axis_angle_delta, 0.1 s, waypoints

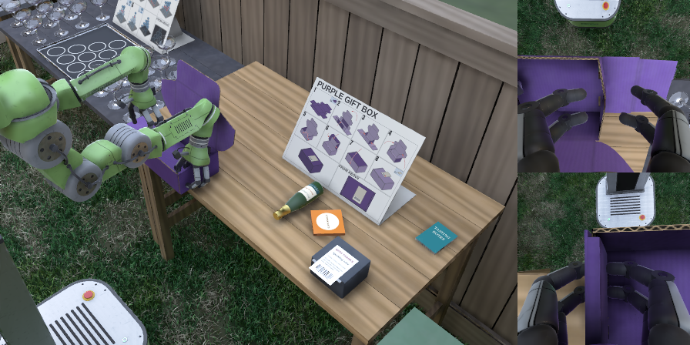R 498 -127 794, -39 -7 -92, -1 100 -7, 5, tips 19 -11 128, 18 10 128, -18 11 128, -18 -11 128. L 521 122 890, -1 0 -100, 1 100 0, 61, tips 18 47 147, 18 -30 132, -18 -30 131, -18 30 131. Base. Camera -181 -1188 2033, 49 53 -69, 73 -68 0

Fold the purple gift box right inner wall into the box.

right position: -0.5 -0.2 -0.9; rotation: -0.04 1.00 -0.08 3.3; gripper: 0.0; thumb: 0.0 1.0 -0.7; index: 0.0 -1.6 -1.0; middle: 0.0 -1.6 -1.0; ring: 0.0 1.7 -1.1
left position: -1.6 3.3 1.7; rotation: -0.98 -0.19 0.10 8.4; gripper: 6.0; thumb: 0.0 -0.3 -0.1; index: 0.0 -0.1 0.0; middle: 0.0 0.0 0.0; ring: 0.0 0.1 0.0
base: 0.0 0.0 0.0
